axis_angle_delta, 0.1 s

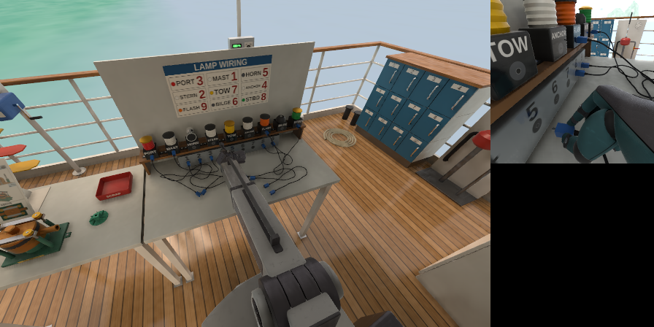R 817 -190 46, 63 -5 -78, -7 -100 0, 0, tips 14 36 121, 16 60 122, 7 32 72, -8 28 66, -17 31 57. Base. Camera 27 135 836, 64 -31 -71, -44 -90 0

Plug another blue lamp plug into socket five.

position: -0.5 0.9 0.1; rotation: -0.17 0.13 -0.98 1.9; thumb: 0.6 3.5 -2.0; index: 0.8 -3.8 -1.9; middle: 0.0 0.1 -0.2; ring: 0.0 0.1 -0.3; little: 0.0 0.0 0.0
base: 0.0 0.0 0.0
